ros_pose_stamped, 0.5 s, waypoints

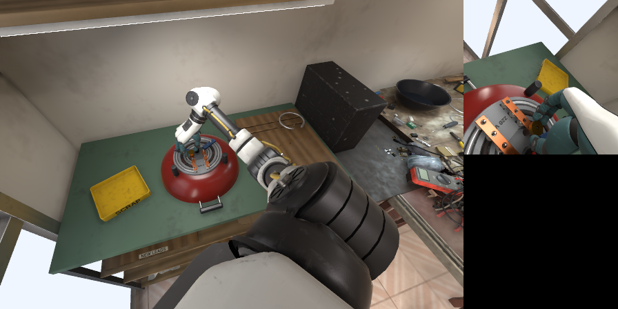R 475 -344 146, 0 0 -100, 33 94 0, 22, tips 14 28 124, 25 65 125, 7 66 125, -10 43 56, -22 41 51. Base. Head -51 51. Camera 41 -64 732, 40 -49 -78, -78 -63 0
pose: {position: {x: 0.4754, y: -0.3439, z: 0.1463}, orientation: {x: 0.167, y: 0.986, z: -0.001, w: 0.002}}
gripper: {position: 0.0220}
thumb: {thumb_x: 0.0140, thumb_y: 0.0281, thumb_z: 0.1238}
index: {index_x: 0.0246, index_y: 0.0646, index_z: 0.1255}
middle: {middle_x: 0.0067, middle_y: 0.0655, middle_z: 0.1252}
ring: {ring_x: -0.0099, ring_y: 0.0427, ring_z: 0.0560}
little: {little_x: -0.0216, little_y: 0.0412, little_z: 0.0509}
base: {forward: 0.0000, left: 0.0000, turn_left: 0.000}
head: {pan: -0.890, tilt: 0.888}

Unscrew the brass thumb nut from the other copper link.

pose: {position: {x: 0.4749, y: -0.3430, z: 0.1515}, orientation: {x: 0.644, y: 0.765, z: 0.000, w: 0.004}}
gripper: {position: 0.0258}
thumb: {thumb_x: 0.0140, thumb_y: 0.0256, thumb_z: 0.1239}
index: {index_x: 0.0243, index_y: 0.0657, index_z: 0.1253}
middle: {middle_x: 0.0068, middle_y: 0.0674, middle_z: 0.1243}
ring: {ring_x: -0.0100, ring_y: 0.0429, ring_z: 0.0558}
little: {little_x: -0.0212, little_y: 0.0412, little_z: 0.0509}
